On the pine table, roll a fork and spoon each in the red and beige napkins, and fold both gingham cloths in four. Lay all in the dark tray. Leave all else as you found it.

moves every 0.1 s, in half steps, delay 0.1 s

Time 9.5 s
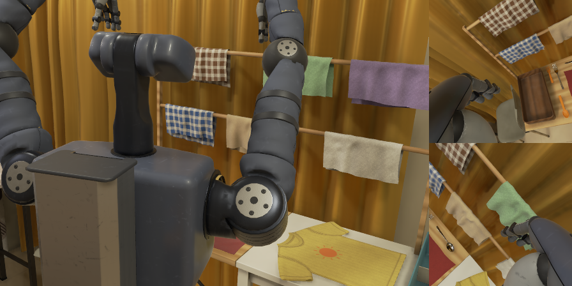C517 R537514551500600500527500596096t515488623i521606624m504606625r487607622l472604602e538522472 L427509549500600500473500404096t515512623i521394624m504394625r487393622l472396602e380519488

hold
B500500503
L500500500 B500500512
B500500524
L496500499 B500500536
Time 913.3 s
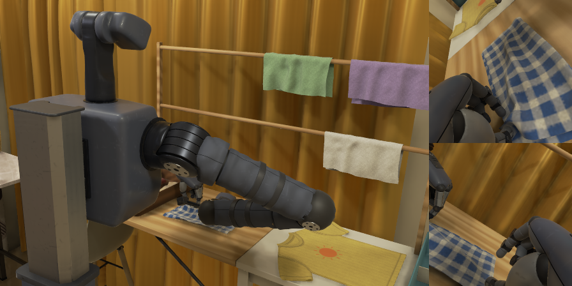C517 R513657564508583556537445575017t515524624i515569625m507543574r490540566l479539560e563607472 L486670613507600502411505545003t516465622i516437624m506457571r490460563l479461557e398580610

Lt499501501i499499501m500500497l500500498
L498502501t499502502i499498501r500500498l500500498
L500496500t499506502i499496501m499500500r500499500l501500500
L501488502t499512502i499493501m500500502r500500503l500500502
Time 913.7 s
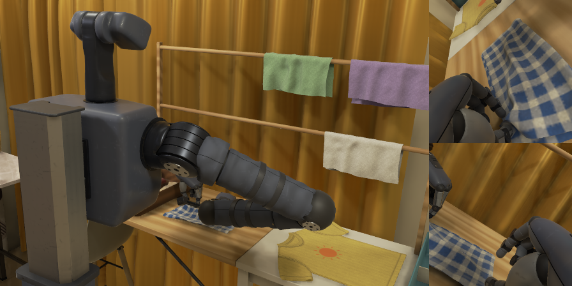C517 R513656564508582556537445575017t515524624i515569625m507543574r490540566l479539560e563607472 L486670613507600502411505545002t515464623i516437624m507457568r490460560l479460554e398581610

L502478501501500502500t500514501i499491501m500501504r500500504l500500503
L504468499t500511501l500500503
L504464499t500506500m500500502r500500502l500500502
L502466501m500499502r500500502l500500502
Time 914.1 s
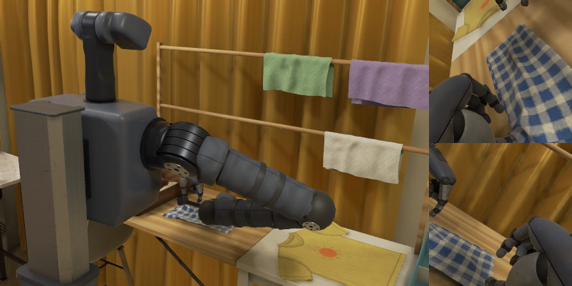C517 R513656564508583556537445575017t515524624i515569625m507543574r490540566l479539560e563607472 L486664613506600503411504545021t515478625i515428625m506458572r490460564l479460558e398577610

L502474499501500502500
L502482499m500499502l500501501
Lr500500501
L500498500
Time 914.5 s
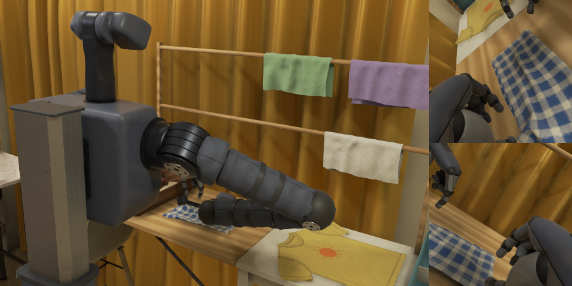C517 R513656564508583556537445575017t515524624i515569625m507543574r490540566l479539560e563607472 L487659613505600503411503545023t515479624i515427625m506457574r490460565l479461559e398572610

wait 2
R498500501498498499500t500493500i500507500 L502500499t500504500i500497500
R498500501498496499500
R498498501497494497500 L503498497502500499500t500503500
R498498501494490495500 L505498494504500499500
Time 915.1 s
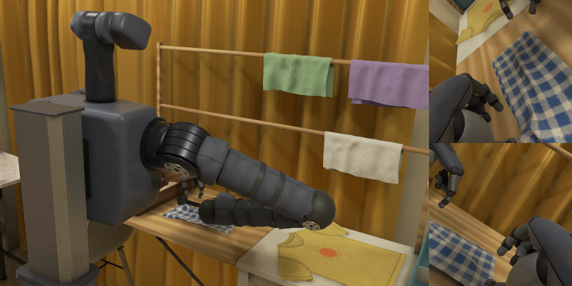C517 R513656564507583555535446576024t515520624i515574625m507543574r490540566l479539560e563606472 L487659613505600503411503545026t515482624i515425625m506456574r490460566l478461559e398572610

R494498502493488496500i500501500e510478505 L506498492504500499500
R494498502490486495500 L508498491503500497500
R495496504489482493500 L508498493503500497500
R493496504489480491500 L508498491504500499500
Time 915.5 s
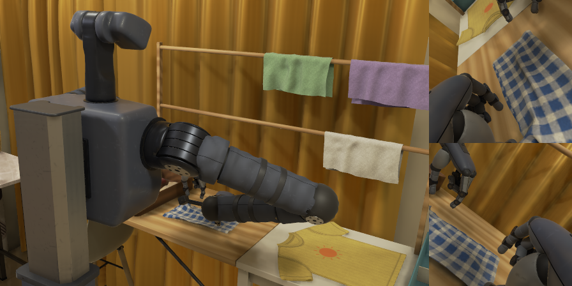C517 R512656564506586551526449582027t515517624i515576625m507543574r490540566l479539560e564602473 L488659611507600506411504545028t515483624i515424625m506456574r490460566l478461559e399570610

R493496504488480489500 L510498491506500498500
R493498504488478489500 L512498490505500496500
R491498505488476487500 L512498490505500496500
R491496505489476485500 L511498488505500496500
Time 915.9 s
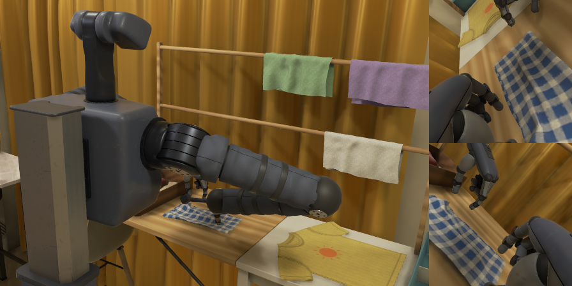C517 R510656565505590544509456589027t515517624i515576625m507543574r490540566l479539560e566598473 L491658610508599509411503545028t515483624i515424625m506456574r490460566l478461559e401569609

R489496505491476484500 L509498489506500498500
R491498505491476484500 L510498491506500498500
R491498505491476484500 L511498488505500496500
R489498505493476485500 L509500489505500496500
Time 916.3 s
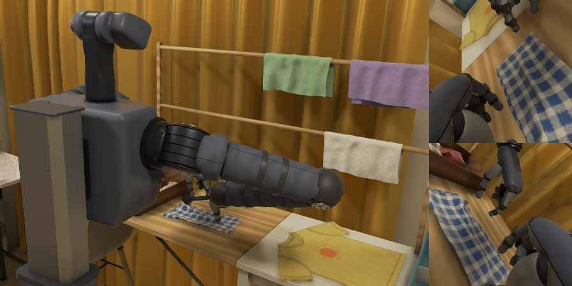C517 R508655566509592538487463592027t515517624i515576625m507543574r490540566l479539560e567594476 L493658608510599513411503545028t515483624i515424625m506456574r490460566l478461559e403566609

R487498506493478485500 L508500491
R489500505495480485500 L508500491504500499500
R490500507495480485500 L506500492504500499500
R488502510495480485500e503482530 L506500492506500498500
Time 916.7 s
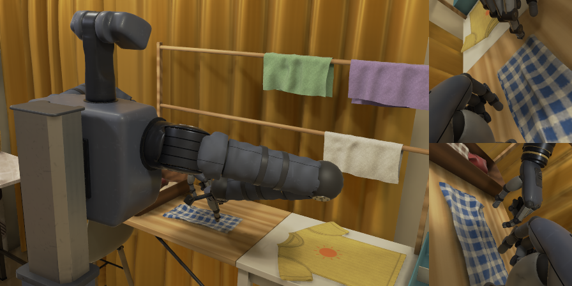C517 R506655567514592536467470589027t515517624i515576625m507543574r490540566l479539560e568591480 L495658606512598517411503545028t515483624i515424625m506456574r490460566l478461559e406564608

R485502513497478484500e500484535 L508502493
R483504513499478482500e499486538 L507504494504500499500
R482508516499476482500 L508504491506500498500
R482508518501476481500 L508502491506500498500
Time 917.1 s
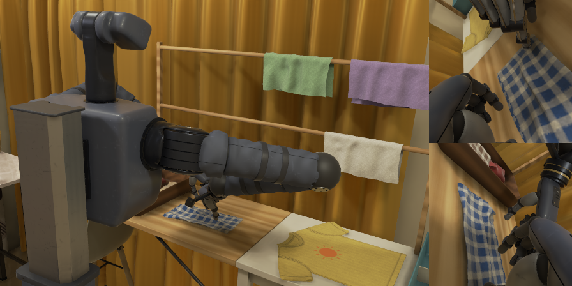C517 R503656569520591537449478583027t515517624i515576625m507543574r490540566l479539560e568588488 L497659604513597520411503545028t515483624i515424625m506456574r490460566l478461559e409562607

R482508518502476480500 L505504490506500498500
R480508518502474480500 L506506492506498498500
R480508518502476480500 L508506491506500498500
R480510518503476482500 L506504492506500498500
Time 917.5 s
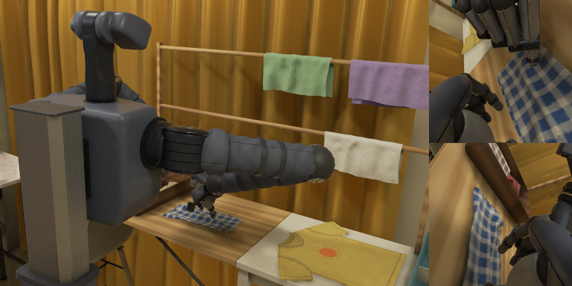C517 R499658574526587542431486571027t515517624i515576625m507543574r490540566l479539560e566586497 L499660602514596524411502545028t515483624i515424625m506456574r490460566l478461559e414558604

R483510520506476484500 L506504492
R482510518506478484500 L506506492504500501500
R484508515504482486500 L505506494504500501500
R486508515505482488500 L505504494504500499500
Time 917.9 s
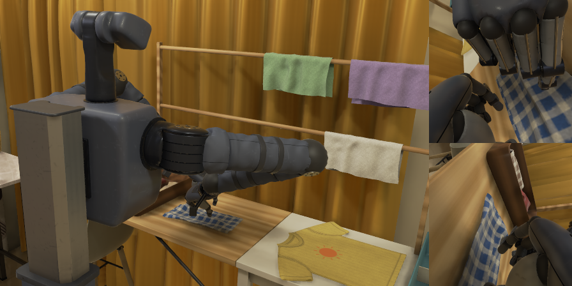C517 R495660578529582550418494557027t515517624i515576625m507543574r490540566l479539560e564585505 L500661601515595528411501545028t515483624i515424625m506456574r490460566l478461559e419556602

R489508512505484490500 L505502494504500499500
R490506509504488493500 L501502498
R493504506503492495500 L501502498502500499500
R495502506503494495500 L501502498
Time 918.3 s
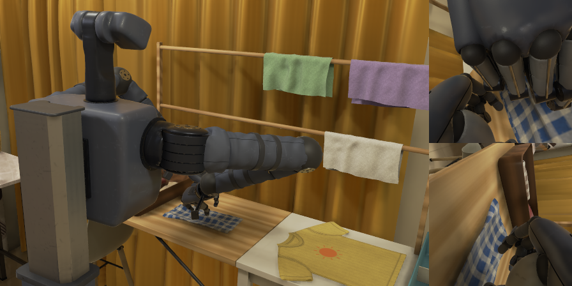C517 R493661581529578556412499547027t515517624i515576625m507543574r490540566l479539560e562585509 L501661600515594530411500545028t515483624i515424625m506456574r490460566l478461559e422555600

Re497494509
R500500500500500500500
hold
hold
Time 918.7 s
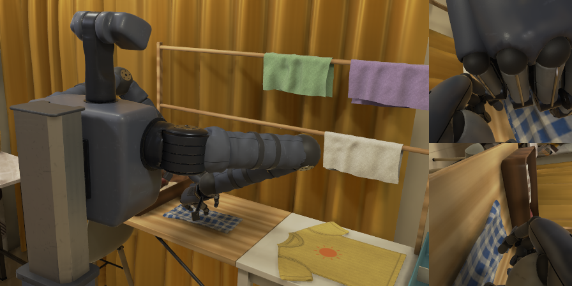C517 R492662582529576558411500545027t515517624i515576625m507543574r490540566l479539560e561584511 L501662600515594530411500545028t515483624i515424625m506456574r490460566l478461559e423555600

R500502500 L500504500
R500508500 L500508500
R500514500501500502500 L500514500
R499518498 L500518500499500498500
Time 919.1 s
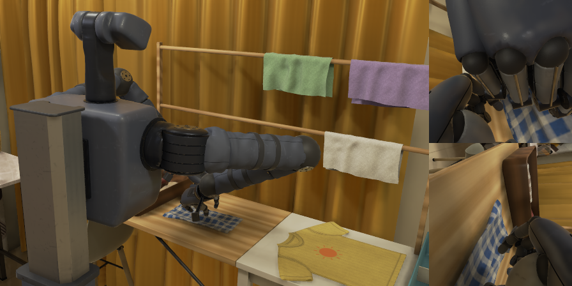C517 R492663582529576558411500545027t515517624i515576625m507543574r490540566l479539560e561585511 L501663600515594530411500545028t515483624i515424625m506456574r490460566l478461559e423555600

R499522498501500502500 L500522500
R500524500 L498522499499500498500
R500522500501500502500 L498520499499500498500
R498518499 L498520501499500498500
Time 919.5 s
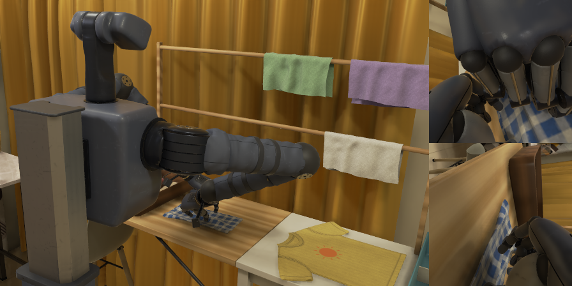C517 R492668582528577558411499545027t515517624i515576625m507543574r490540566l479539560e561589510 L501668599517594530411502545028t515483624i515424625m506456574r490460566l478461559e423560601

R500514500 L500514500
R500510500 L500508500
L500508500t501500500
hold
